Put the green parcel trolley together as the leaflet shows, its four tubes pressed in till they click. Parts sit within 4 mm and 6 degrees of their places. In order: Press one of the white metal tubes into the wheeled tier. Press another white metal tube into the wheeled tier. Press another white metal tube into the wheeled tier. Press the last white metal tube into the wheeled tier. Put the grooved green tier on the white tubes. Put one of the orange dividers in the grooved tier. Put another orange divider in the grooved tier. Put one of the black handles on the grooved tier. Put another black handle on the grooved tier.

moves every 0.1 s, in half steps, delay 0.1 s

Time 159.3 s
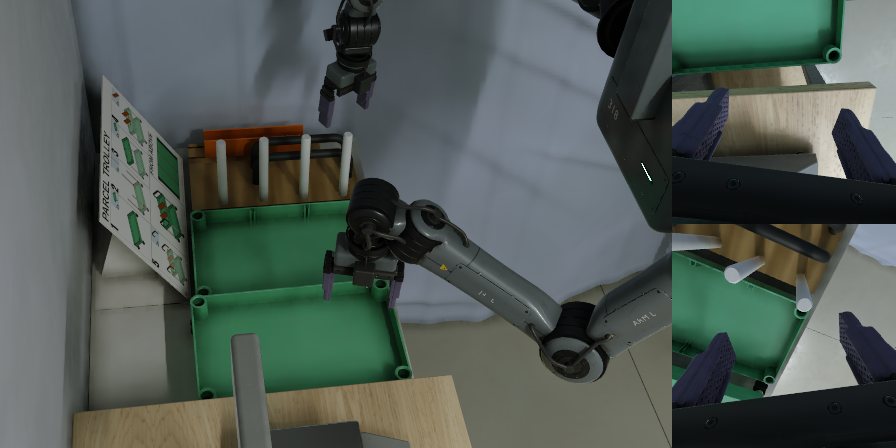C548 R521818612493600501575505566094e590722633 L526802481499600503600501491094e604777445

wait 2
Le505502509
hold
R506496498504498502460 L508502497501500502500e519506508
R521490491512492509460 L527508486502500506500e543518494
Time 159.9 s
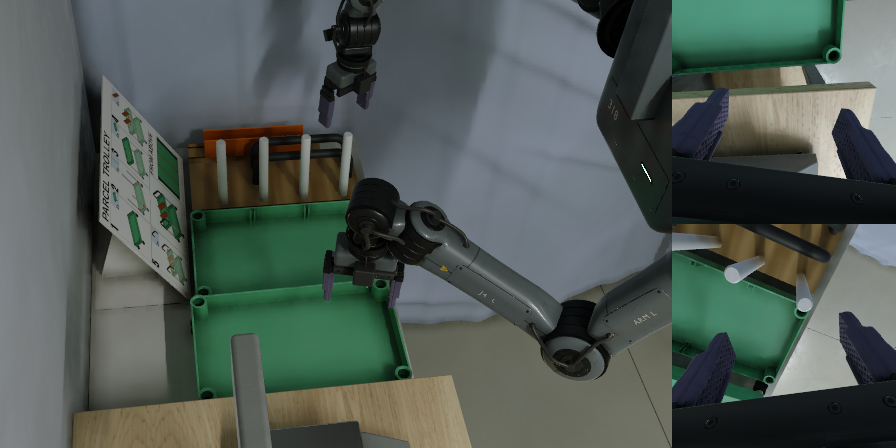C548 R521818612493600501575505566094e590722633 L526802481499600503600501491094e604778446

R538488483517486515470 L550516476504500512500
R544486481520484520500 L564522468505500516500
R541486481522482521500 L570522463506500518500
R536488482522482521500 L570522463506498521500
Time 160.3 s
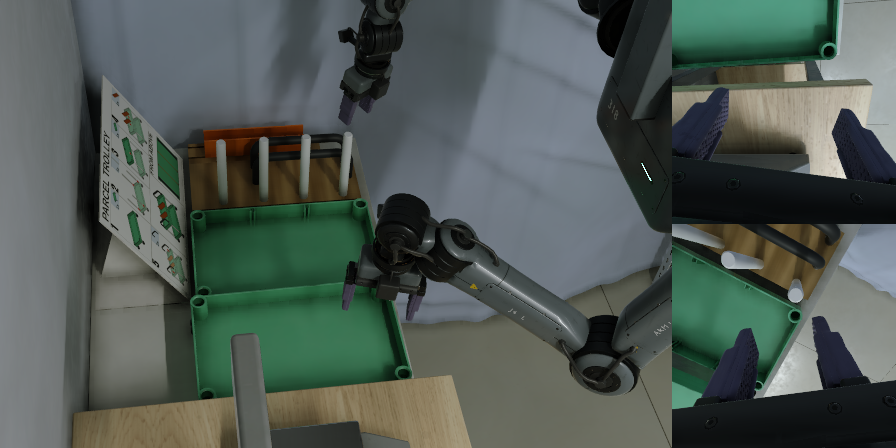C548 R528816610483598511569504573050e596715637 L535805476491599505599510491094e618783441

R535490480520482522500 L570522463507498522500
R534492481518482524500 L571522465508500524500
R534494481518482524500 L570522466508500524500
R532496480517482525500 L565520467507500522500
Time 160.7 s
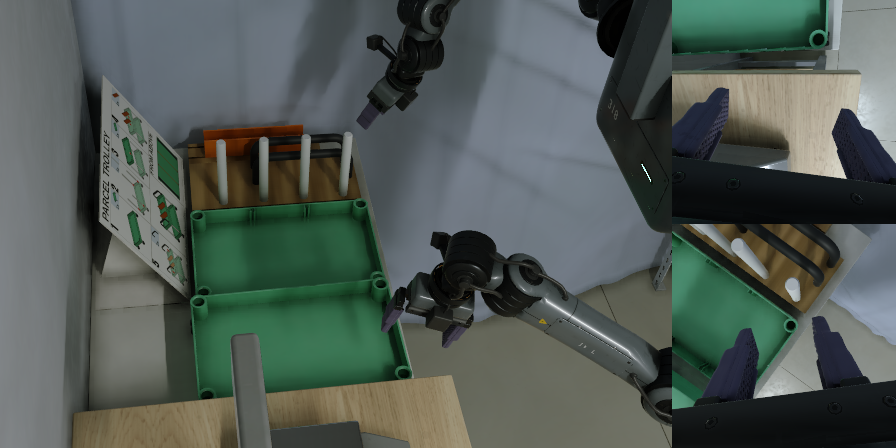C548 R535813606464591522557502582050e601707639 L551809468474596511596527492094e645786431

R530496479516484523500 L559518469507500522500
R526498485512488519500 L550516476506500518500
R521500488508490517500 L539512482505500513500
R515500486507490515500 L531510481504498515500e583454580
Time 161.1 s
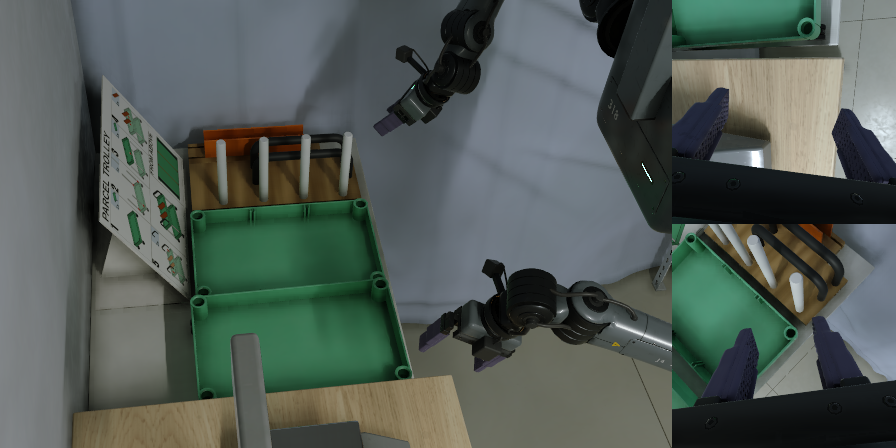C548 R542813601448581527547501588050e604704640 L564813462459590516590542494094e673779433

R517498489507490515500 L535512480504498515500e572450573
R522502486507492515500 L543516474504500515500e566444568
R523502487508492517500 L550516473505500516500
R521502491508492514500 L556518471506500518500
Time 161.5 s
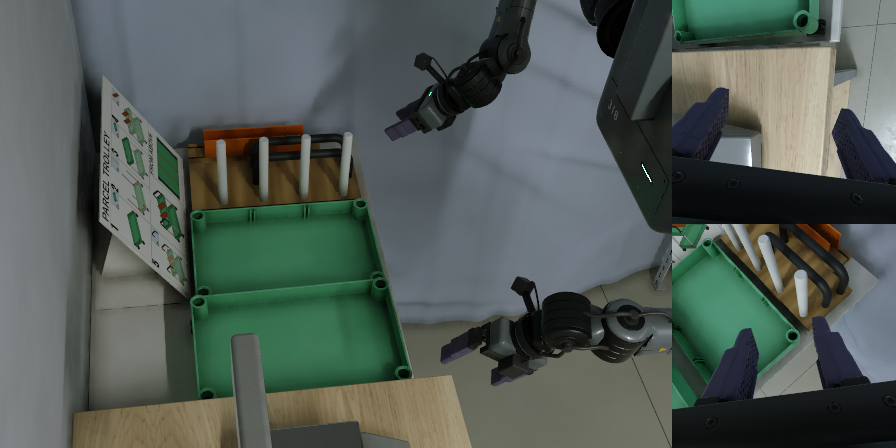C548 R547813598438574527541501591050e605711640 L572816457449584519585552496094e690768451

R510502497 L564520468508500519500e566440487
R500500500 L568522467509500521500e564434488
L571522467509500521500
L565520467506500518500
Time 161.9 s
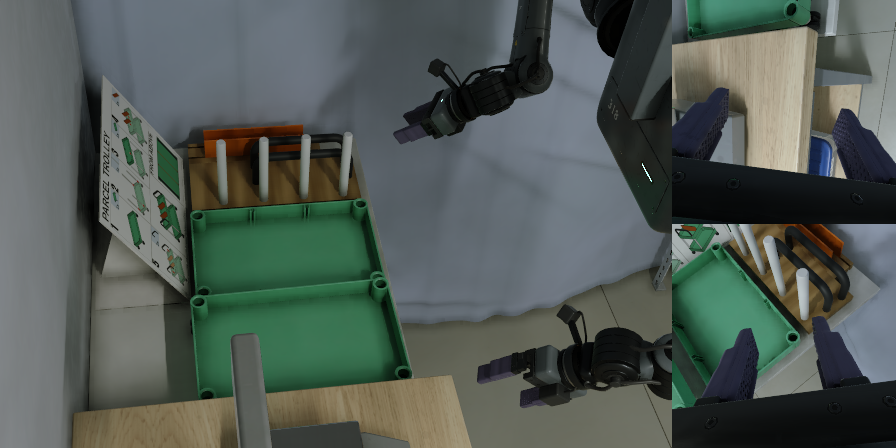C548 R550813598433569527538500593050e607719639 L586820451438575523577564500094e704754450

L553516471504498515500
R497500500501500502500 L536510482503498510500
L517506492
hold
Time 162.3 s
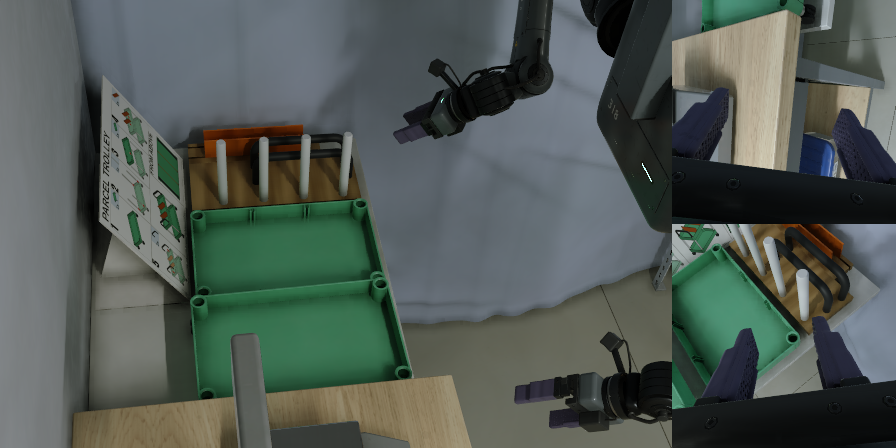C548 R550813597432568528537500593050e607720639 L598824445430566525569572503094e712744447

R498498501
hold
hold
hold
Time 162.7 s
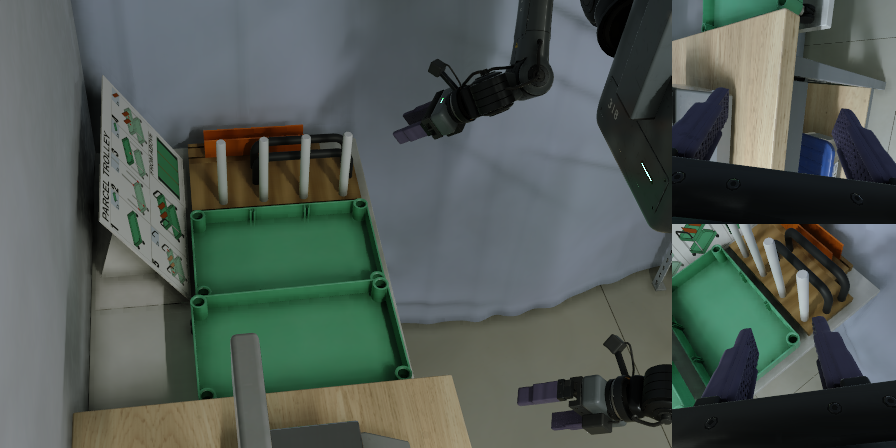C548 R550813597432568528538500593050e607720639 L598824444429566525569572503094e712744447

B504495500
B513484501
B523472503
B530463504
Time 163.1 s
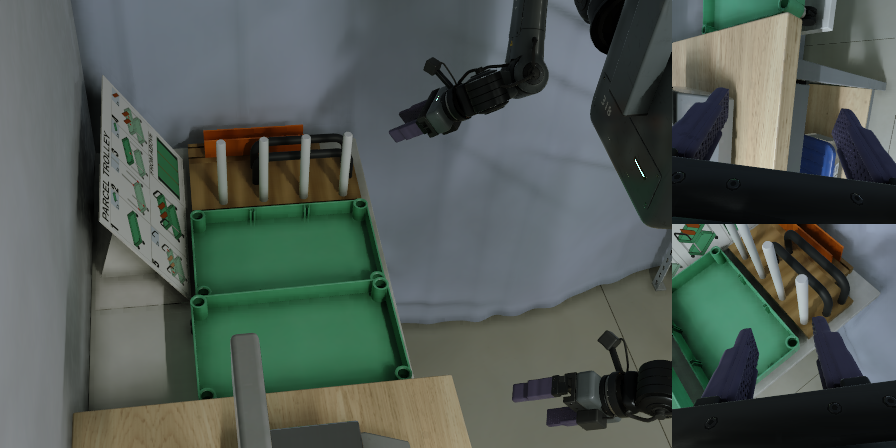C548 R546813600432568527537500593050e605720641 L595824447429566525569572503094e709744449

L497500502 B533460504
B532462503
B526469503
B516480502
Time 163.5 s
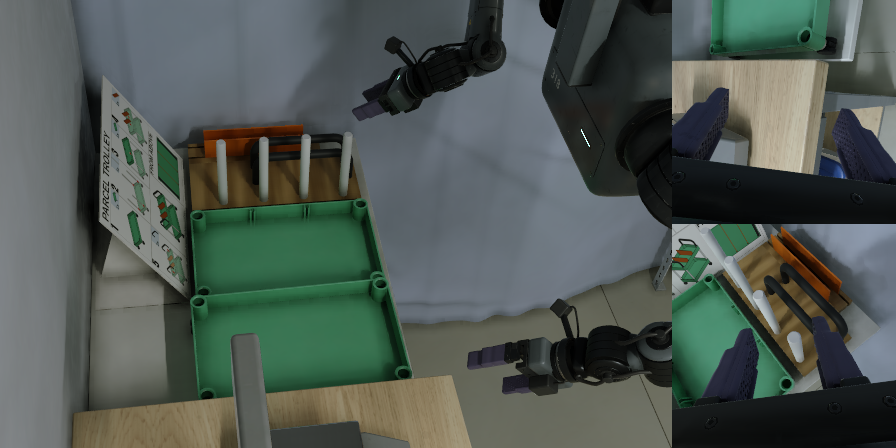C548 R528813615432568527536500593050e587720655 L578824462429566524569572504094e694744464

B506492501
hold
hold
hold
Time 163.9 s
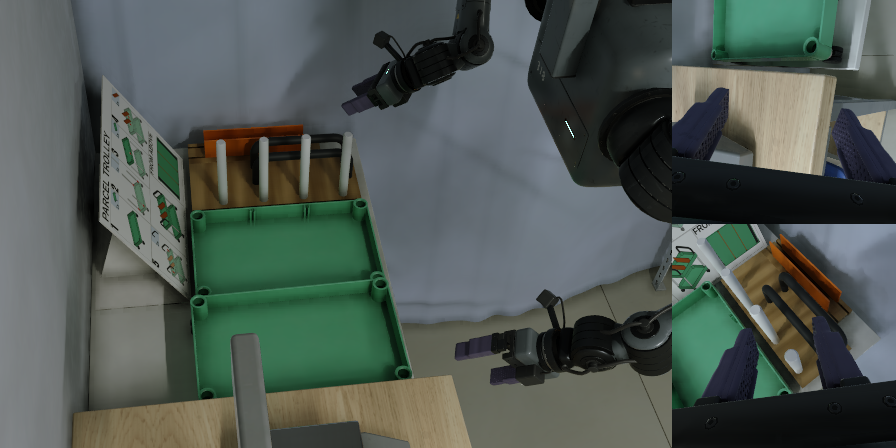C548 R525813617432568526536500593050e581720660 L575824465429566524569572504094e689744469

hold
hold
hold
R500506500 L500506500
R500520500e500520500 L500520500e500518500
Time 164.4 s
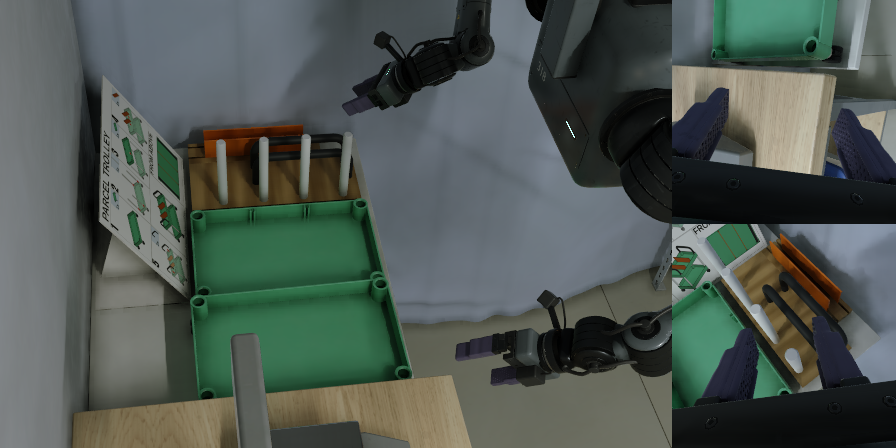C548 R525813617432568527536500593050e581720659 L575824465429566524569572504094e689744469

R500536500e500536500 L500534500e500536500
R500544500e500544500 L500544500e500544500
R500542500e500542500 L500544500e500542500
R500536500e500536500 L500536500e500538500
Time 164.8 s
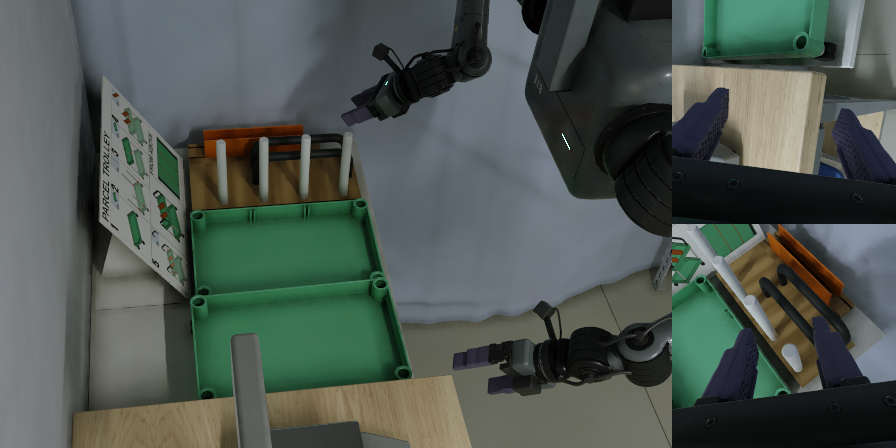C548 R525821617432568527536500593050e581727659 L575832465429566524569572504094e689751469

R500520500e498522501 L500520500e503524500
hold
hold
hold
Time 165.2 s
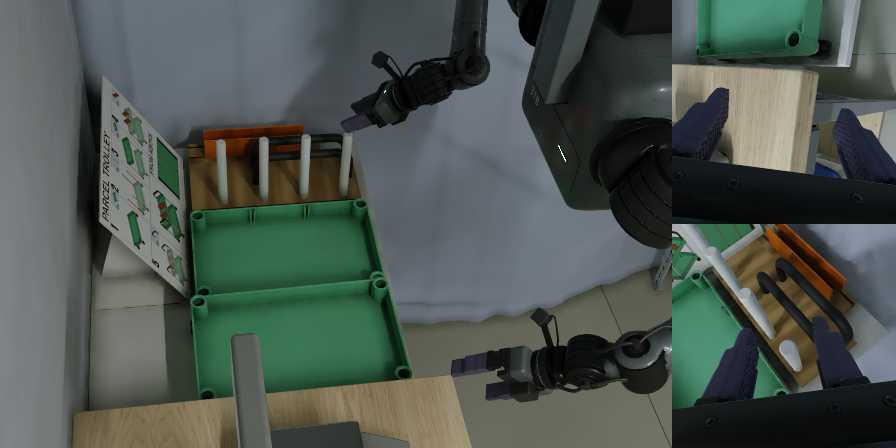C548 R525825617432568527536500593050e581732659 L575836465429566524569572504094e689756469

hold
R500504500
R497522500
R494544499
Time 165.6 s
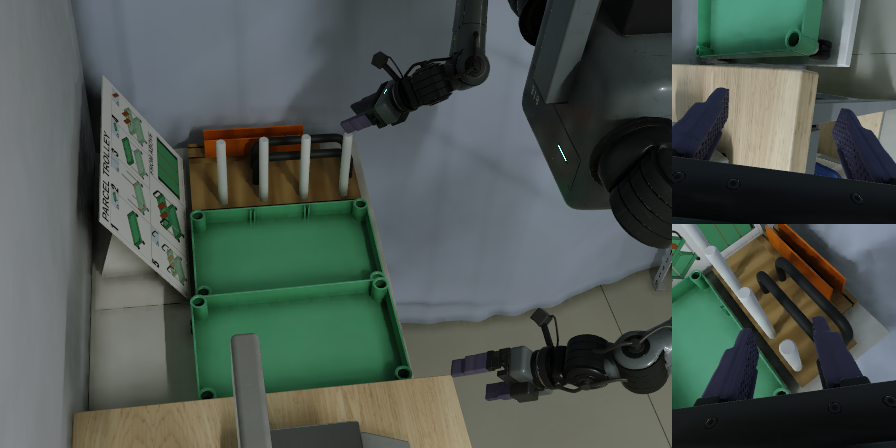C548 R525826617432568527536500593050e581732659 L575836465429566524569572504094e689756469

R490562503
R485570504
R484566505
R484556505
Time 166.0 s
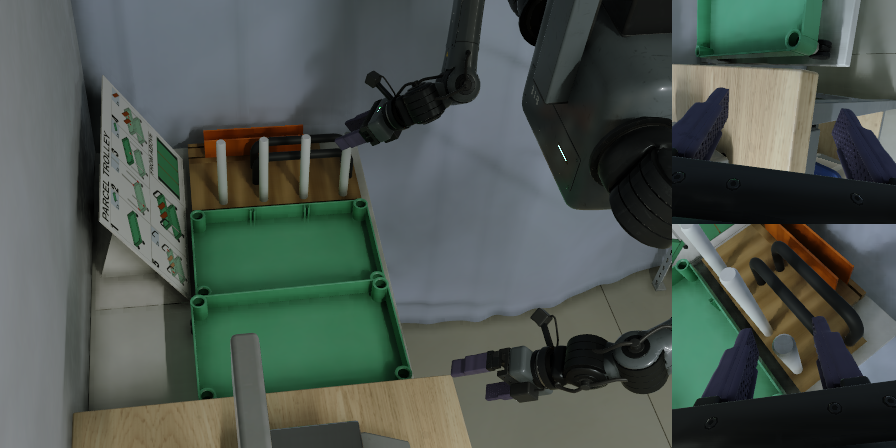C548 R522840618432568527536500593050e582741657 L575836465429566524569572504094e689756469

R489542506
R492530503
R496516501
hold
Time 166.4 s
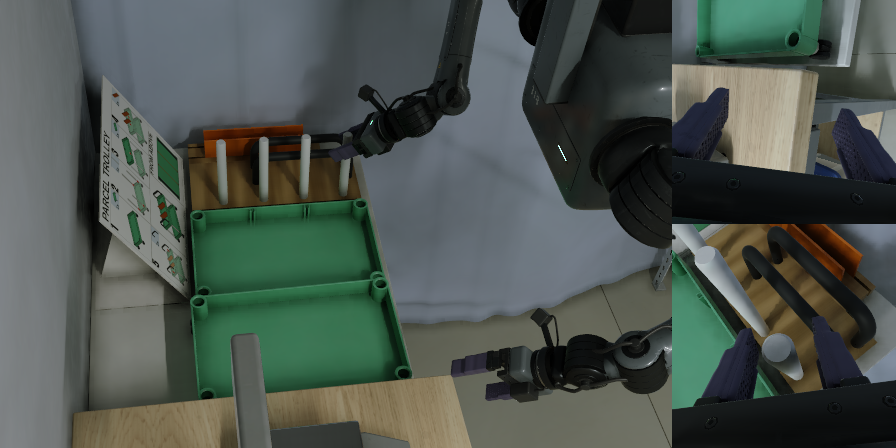C548 R519848619432568527536500593050e582747654 L575836465429566524569572504094e689756469

hold
R501500502
hold
hold
R501500502
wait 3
R502500499498500501460
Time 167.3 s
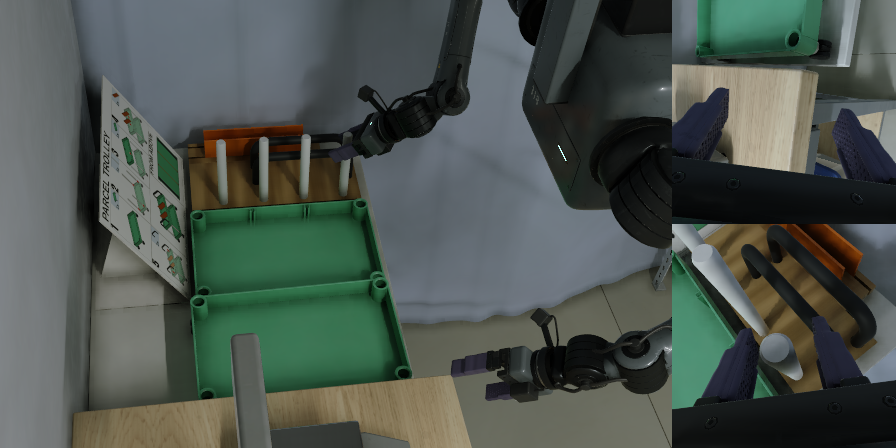C548 R520848619432568527536500593050e582747654 L575836465429566524569572504094e689756469

R500500500498500501460
R500500500500500500460
hold
hold
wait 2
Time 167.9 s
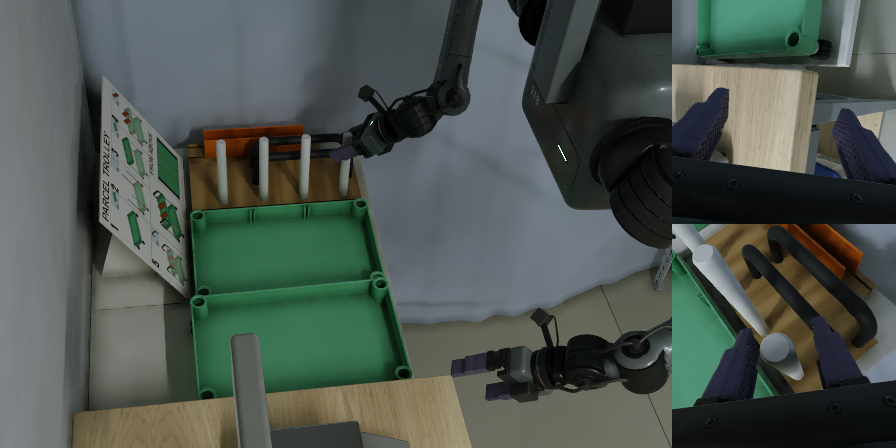C548 R520848619432568526536500593050e582747654 L575836465429566524569572504094e689756469

hold
R500500500500500500460
R500500500500500500467
hold
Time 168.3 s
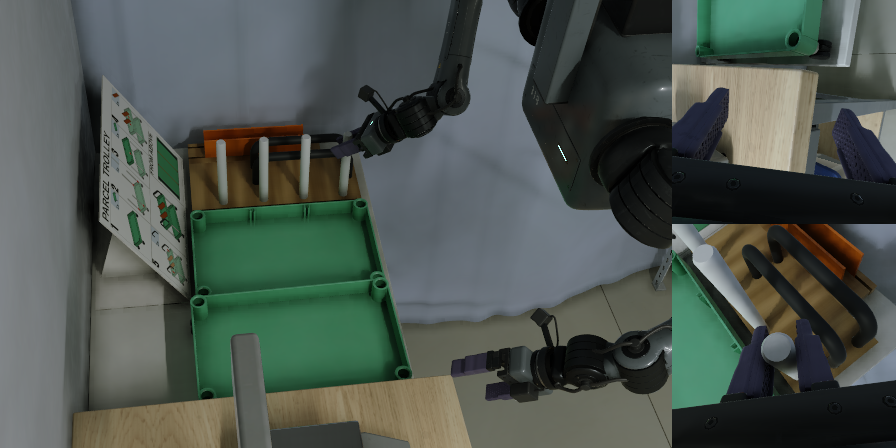C548 R520848619432568526536500593024e582747654 L575836465429566524569572504094e689756469

hold
R500488500
R500464500
R500436500500496500500
R500414497500490500500
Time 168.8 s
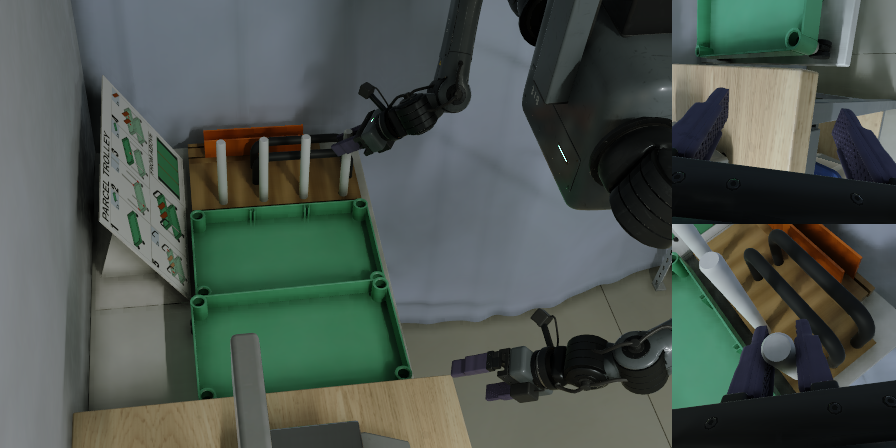C548 R520845619432568526536500593023e582744655 L575836465429566524569572504094e689756469

R502408480500484500500
R506414455500480500500
R509432427500476500500
R514456408500474500500
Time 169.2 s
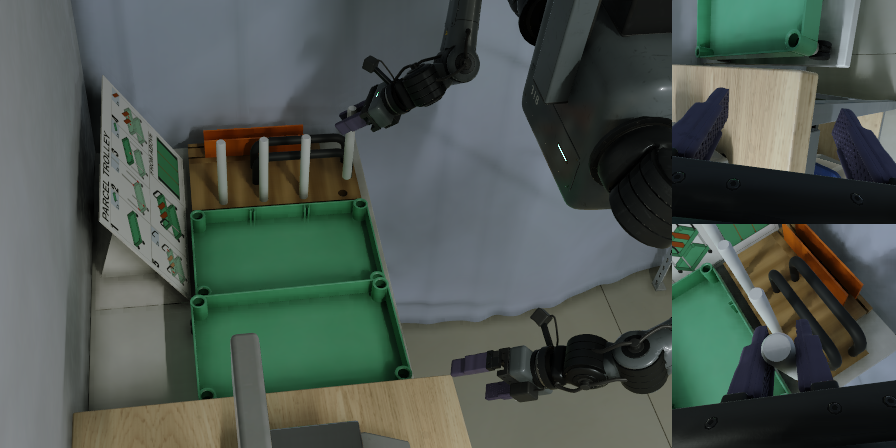C548 R521826614430569519526500597023e581729660 L575836465429566524569572504094e689756469

R517476395498472501500
R518488392500470503500
R519494391501470502500
R521496390500470500500
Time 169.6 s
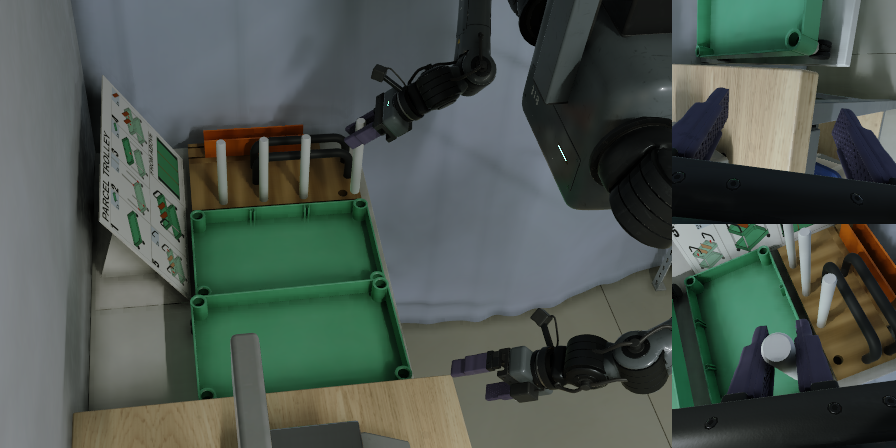C548 R524819592427568503505500600023e582738658 L575836465429566524569572504094e689756469

R519498391500468500500
R520498393500466500500
R522498392500466500500e497558467
R521496390498466501500
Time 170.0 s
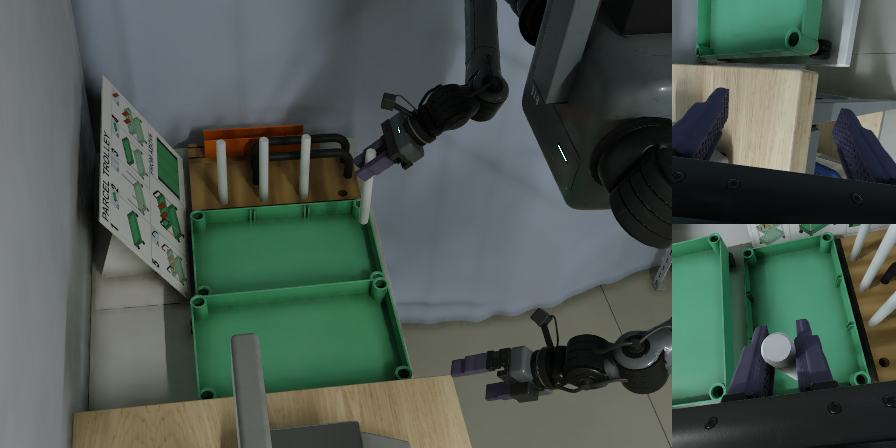C548 R529818568428568486481499598023e584754651 L575836465429566524569572504094e689756469

R521496390497466500500
R523498390499466498500
R525498392500466500500
R525498392500468500500
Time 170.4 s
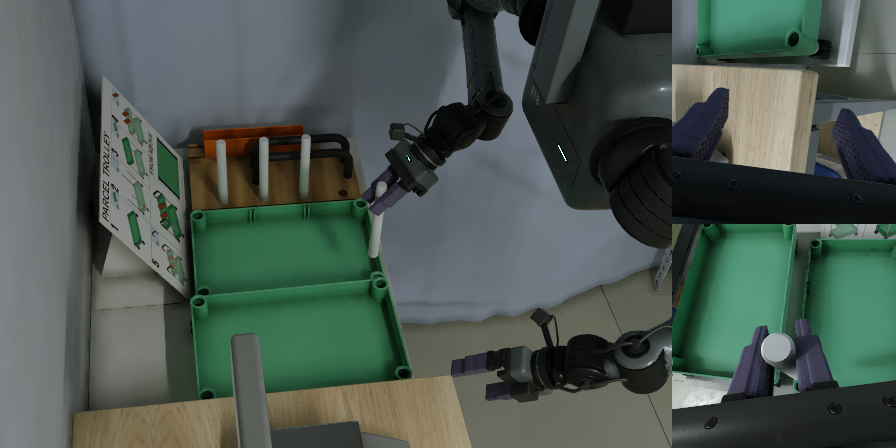C548 R533818544434568468457500590023e583766643 L575836465429566524569572504094e689756469

R523496393500468500500
R523496393500468500500e469540448
R523496393499470498500
R523496393499472498500
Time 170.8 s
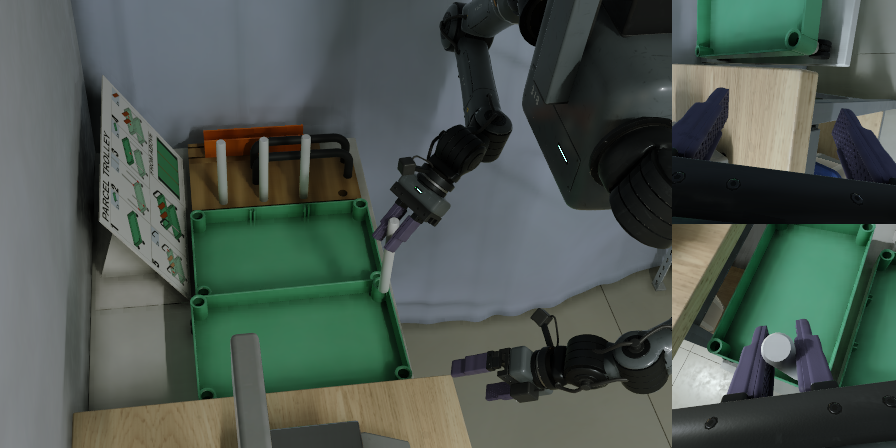C548 R539817520443568454436499577023e579777631 L575836465429566524569572504094e689756469

R524496395500472500500
R524496395500472500500e442518436
R524498398499476498500e421506435
R521502403499478498500e444510432
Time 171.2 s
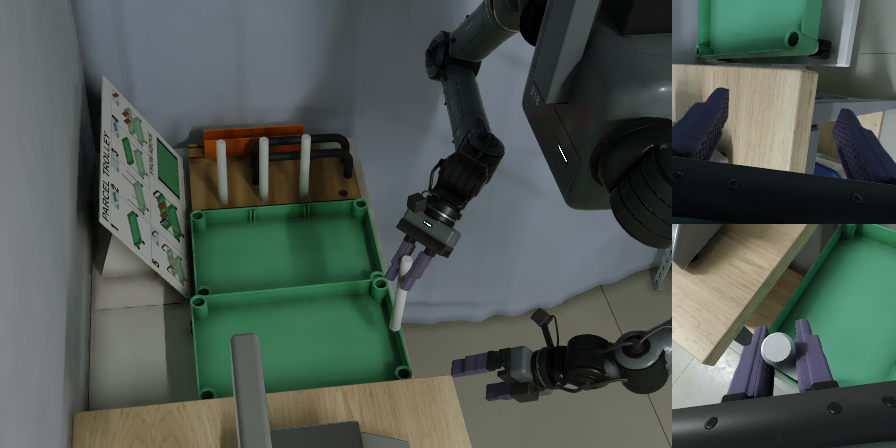C548 R544816497454568443421499562023e571784616 L576836465429566524569572504094e689756469

R518512422502484499500
R513526455502492499500
R505528481
R502516496
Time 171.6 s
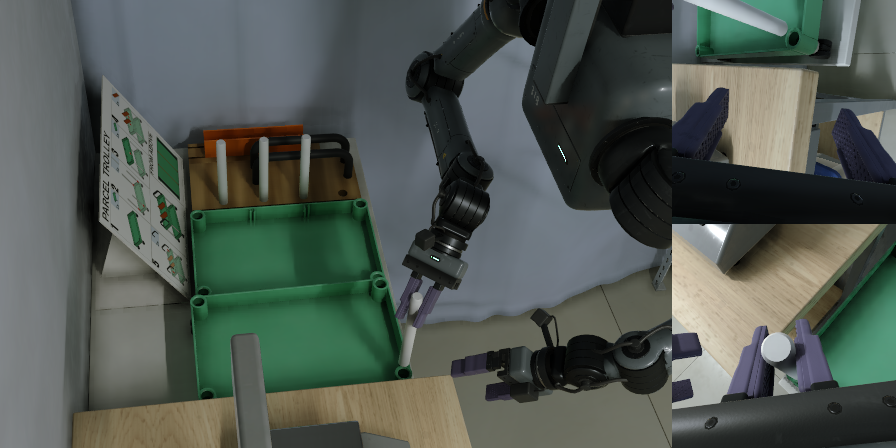C548 R548818481461568438415499552023e563787604 L575836464429566524569572504094e689756469

hold
hold
hold
hold
hold
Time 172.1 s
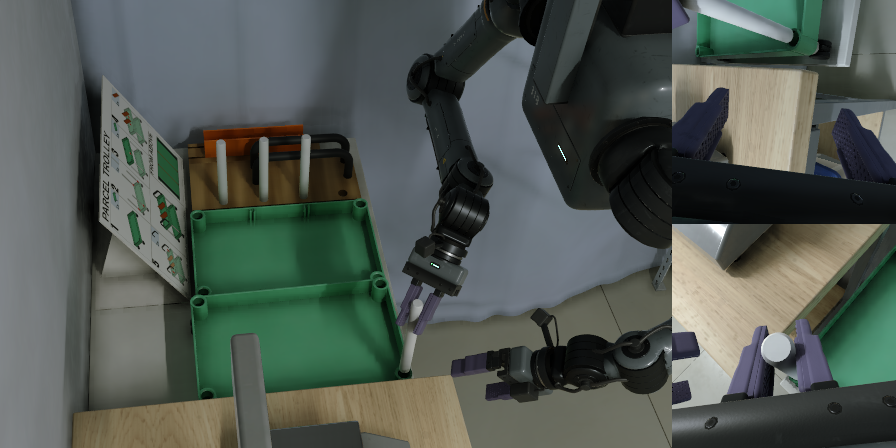C548 R548821479462568438415500552023e564787603 L575836465429566524569572504094e689756469

R497500500
hold
hold
hold
R503504500497500500500
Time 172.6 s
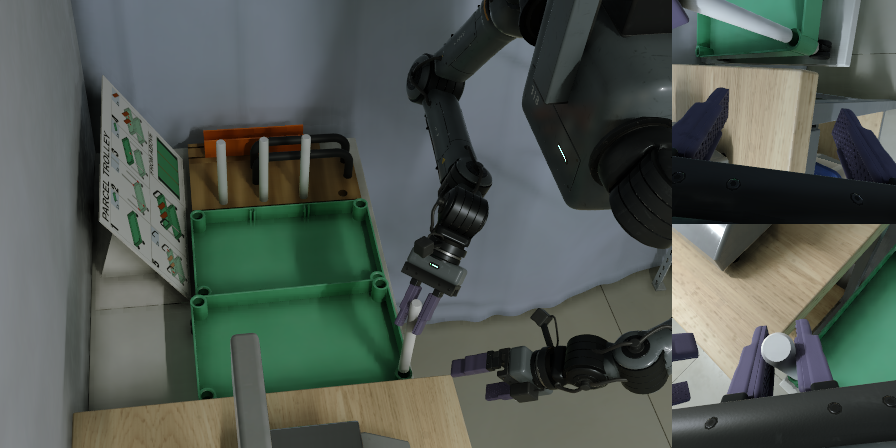C548 R548821479462568438415500552023e564787603 L575836465429566524569572504094e689756469

R504510499
R502516499
R499518498
R500522500
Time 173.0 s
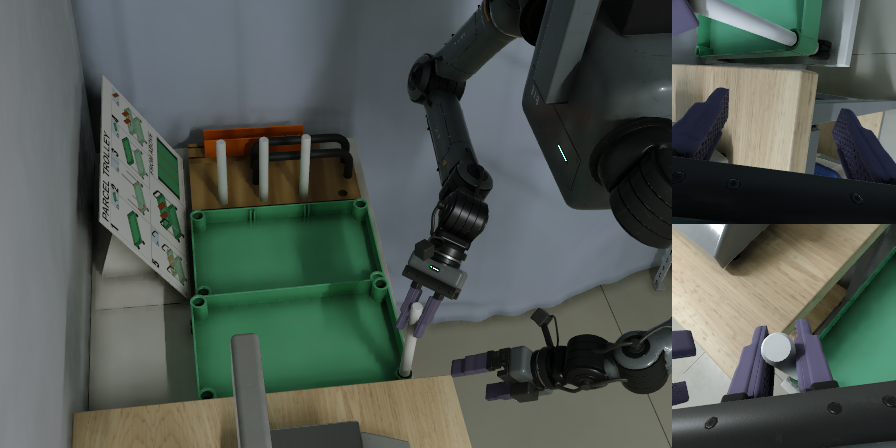C548 R548824479462568437415500552023e564787604 L575836465429566524569572504094e689756469

R501522502
R501520502
R501520502
R501518502
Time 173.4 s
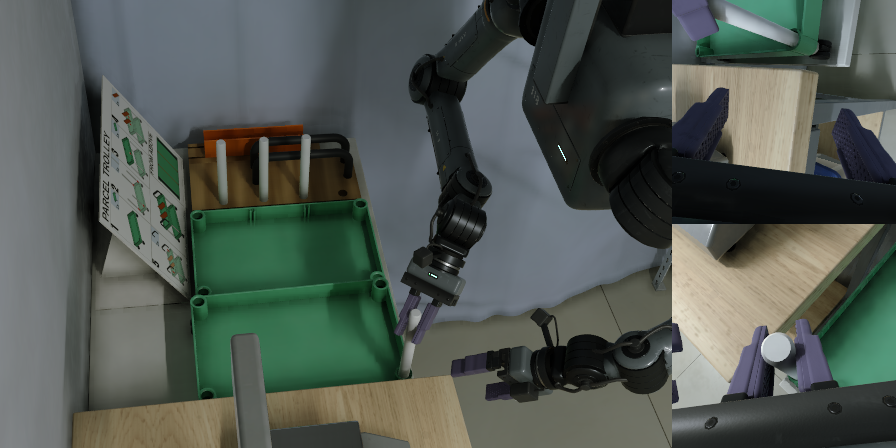C548 R548828479462567437415501552023e565787604 L575836465429566524569572504094e689756469

R504522505
R503526508
R503526508
hold
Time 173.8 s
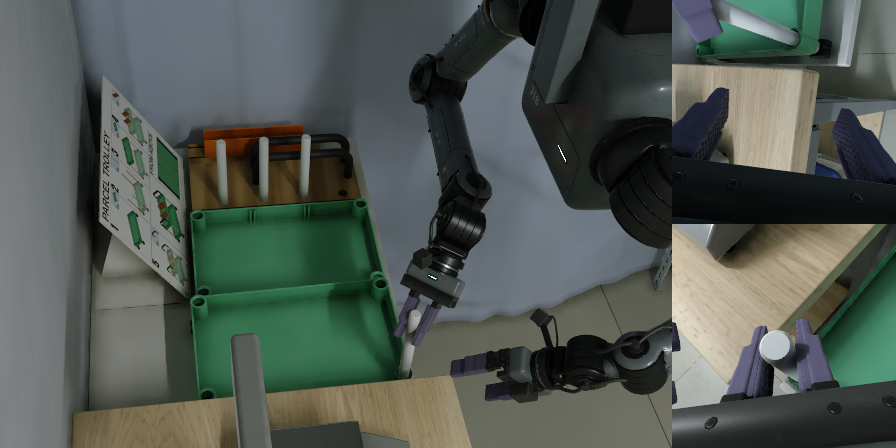C548 R548829479462567436415501552024e565787604 L575836464429566524569572504094e689756469

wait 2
R502510503502500499527
R501502502500500500500
R500500500
hold
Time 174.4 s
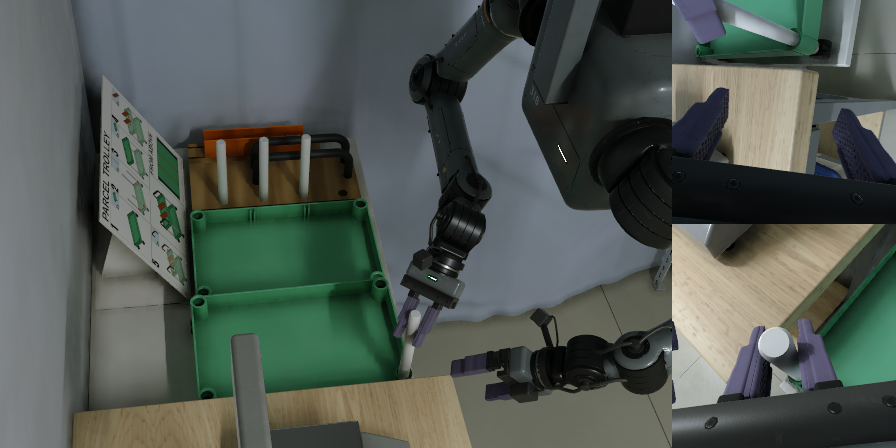C548 R548829479462567436415501552027e565788604 L575836465429566524569572504094e689756469

hold
hold
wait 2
R504476505
R507448512
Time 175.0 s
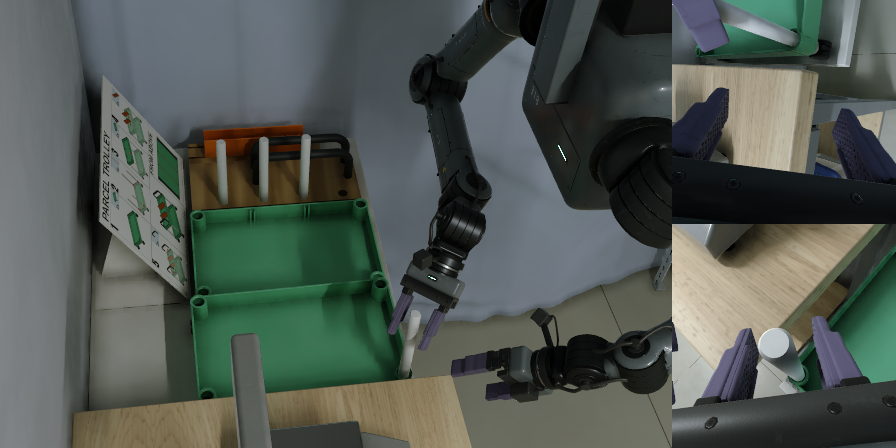C548 R548829479462567436415501552050e565788604 L575836465429566524569572504094e689756469

R507424522500504500500e479486512
R503416533500508500500e445470507
R490440559500514500500e422450518
R472472588500522500500e439446535
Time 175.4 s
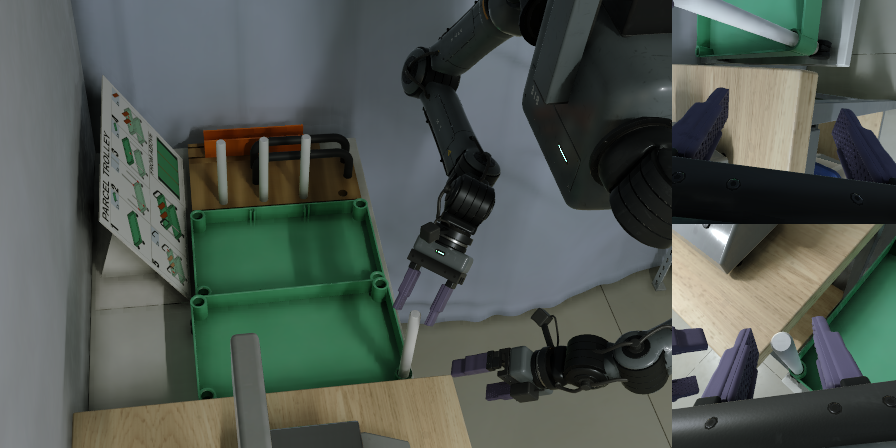C548 R550814484460567437416501554050e559784606 L576836465429566524569572504094e689756469

R464498604502526499500e479460552
R463510605502526499500
R460516605503528500500
R456518606501530502500
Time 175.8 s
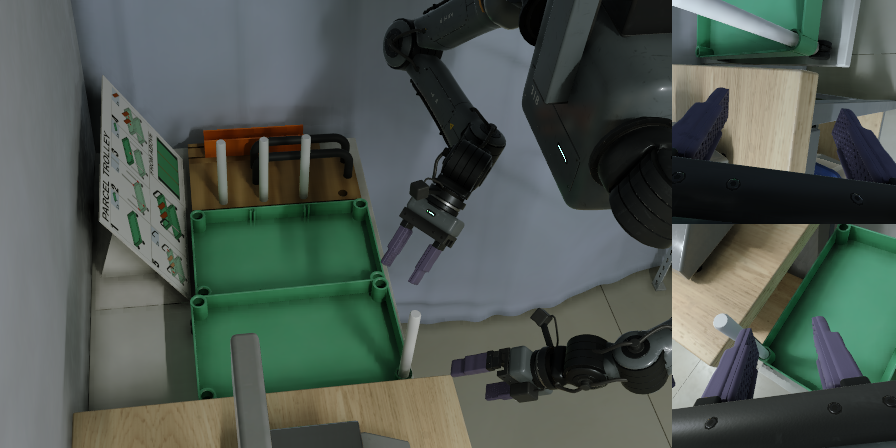C548 R543812504450567445427501568050e552774617 L575836465429566524569572504094e689756469

R458518606500530500500
R458516609500532500500
R458514606503532500500e519460554
R460516605503532500500e517456550
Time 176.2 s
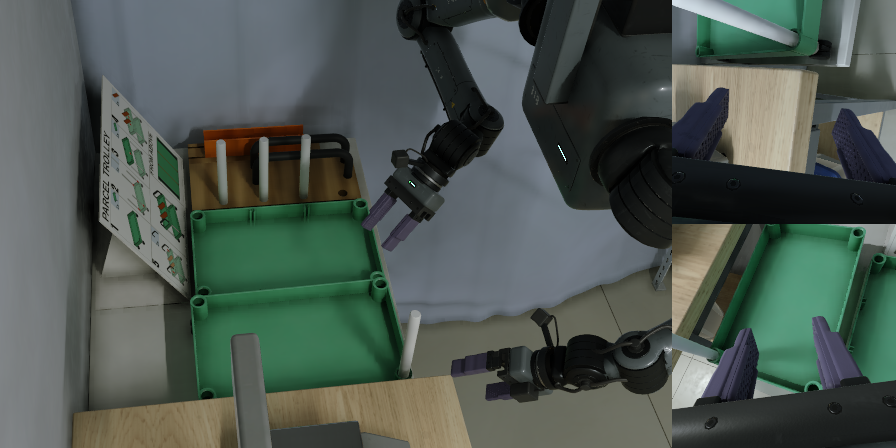C548 R534815528439567458444501583050e559767632 L575836465429566524569572504094e689756469

R460516605500532500500e518454549
R461516606500532500500e527454550
R461514606502532499500
R463514605502532499500
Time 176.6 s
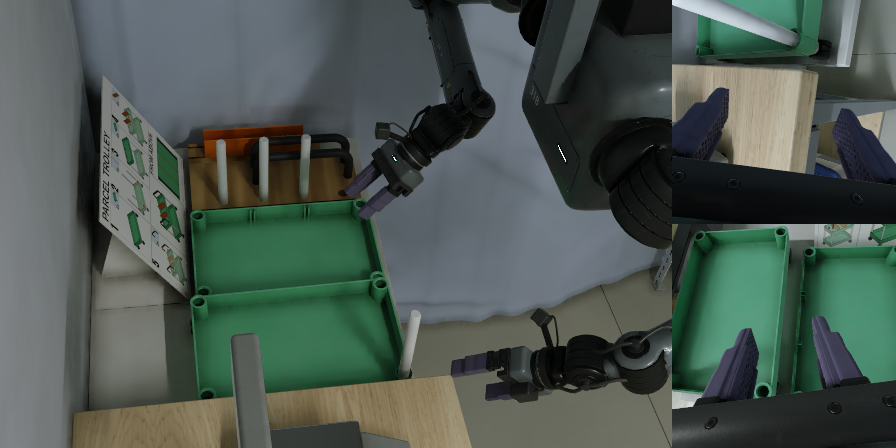C548 R525818551431568474465501594050e563756643 L575836465429566524569572504094e689756469

R461514606500532500500
R463516605500530500500
R463514605500530500500
R463514605502530499500
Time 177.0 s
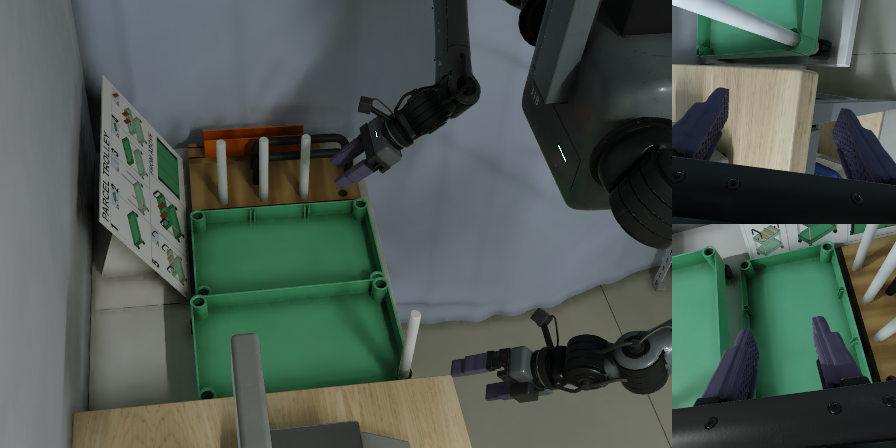C548 R517822574427568491488501599050e568744652 L575836465429566524569572504094e689756469

R464514607502528499500
R466516605500526500500
R466520603500524500500
R464526594500524497500
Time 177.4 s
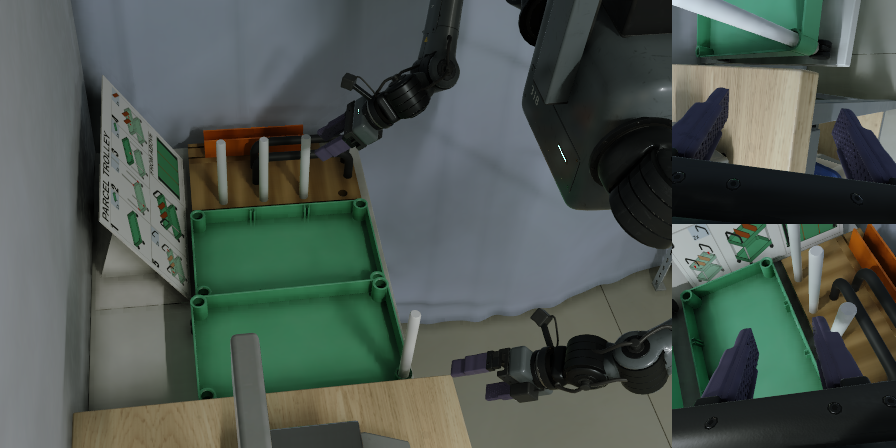C548 R508825597427568507510500600050e572733657 L575836465429566524569572504094e689756469

R466550570500520497500
R467572546500514500500
R476578521e470546478
R482568509500502500500
